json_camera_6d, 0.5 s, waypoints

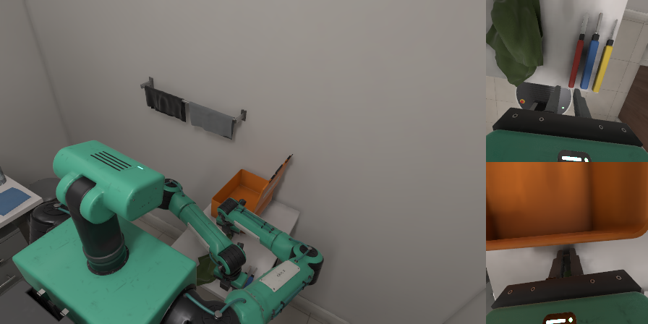R -55 321 1292, 1 64 77, 90 34 -29, 13. L -48 461 1041, -6 74 67, 87 37 -33, 26. Base. Camera 1063, 10 -79 -61
{"right": {"position": [-0.055, 0.321, 1.292], "rotation": [0.445, -0.691, 0.569, 0.895, 0.339, -0.289], "gripper": 0.013}, "left": {"position": [-0.048, 0.461, 1.041], "rotation": [0.487, -0.566, 0.666, 0.872, 0.365, -0.327], "gripper": 0.026}, "base": [0.000, 0.000, 0.000]}

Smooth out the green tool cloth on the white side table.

{"right": {"position": [-0.057, 0.320, 1.293], "rotation": [0.445, -0.691, 0.570, 0.896, 0.338, -0.289], "gripper": 0.009}, "left": {"position": [-0.153, 0.391, 1.080], "rotation": [0.491, -0.667, 0.560, 0.871, 0.367, -0.326], "gripper": 0.034}, "base": [0.000, 0.000, 0.000]}
